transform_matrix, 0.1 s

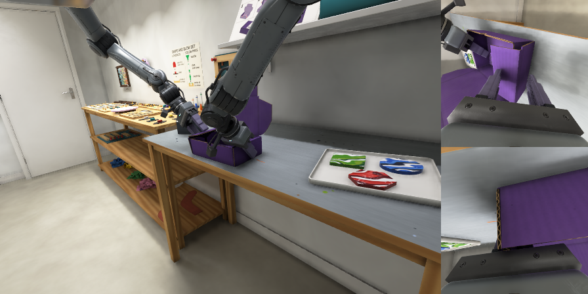R 410 -122 822, 64 3 -77, -4 100 0, 14. L 381 102 868, 16 -69 -71, 8 73 -68, 55. Base. Camera -108 -612 1083, 60 74 -31, 76 -65 -9
right matrix: -0.769 -0.043 0.637 0.410 -0.033 0.999 0.027 -0.122 -0.638 0.000 -0.770 0.822; gripper: 0.014
left matrix: -0.983 0.082 0.165 0.381 -0.054 0.726 -0.685 0.102 -0.175 -0.683 -0.709 0.868; gripper: 0.055
base: 0.000 0.000 0.000

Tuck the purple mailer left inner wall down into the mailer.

right matrix: -0.754 -0.046 0.655 0.411 -0.037 0.999 0.028 -0.123 -0.656 -0.004 -0.755 0.817; gripper: 0.011
left matrix: -0.982 0.061 0.181 0.383 -0.057 0.810 -0.584 0.083 -0.182 -0.584 -0.791 0.870
